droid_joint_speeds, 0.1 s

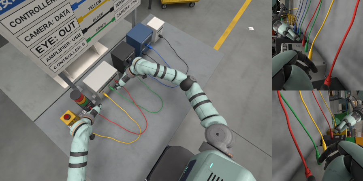R joints 69 55 -34 78 114 -75 -56, 671 -207 65, 54 3 -84, -5 100 0, 20, tips 15 17 91, 14 62 92, 6 37 56. L joints 87 39 -57 76 97 -58 -37, 674 13 64, 57 -2 -82, 4 100 0, 20, tips 17 -16 91, 14 -61 92, 6 -37 56. Torso joints 165. Base. Camera 377 24 821, 22 -31 -92, -79 -62 2

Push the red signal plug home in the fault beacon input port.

[-0.12, 0.45, 0.11, 0.79, 0.12, -0.03, 0.44, 0.56, 0.000, 0.000, 0.000, 0.000, 0.000, 0.000, 0.000, -0.003, 0.020, 0.10, 0.37, -0.02, 0.79, -0.10, -0.17, 0.72, 0.57, -0.010, 0.017, -0.014, 0.000, 0.000, 0.000, -0.010, 0.000, 0.019, -0.001, 0.000, 0.000, 0.00]
